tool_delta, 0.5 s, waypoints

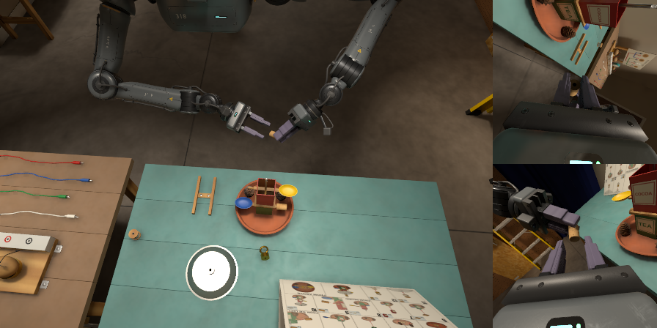R 37 817 576, 88 18 -43, -47 37 -80, 38. L 91 808 541, -73 57 -36, -51 -82 -25, 21. Base. Camera 995, -2 88 48, 100 3 0

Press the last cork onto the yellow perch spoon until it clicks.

R502499532501500500500 L501500500500500500491 B500500500
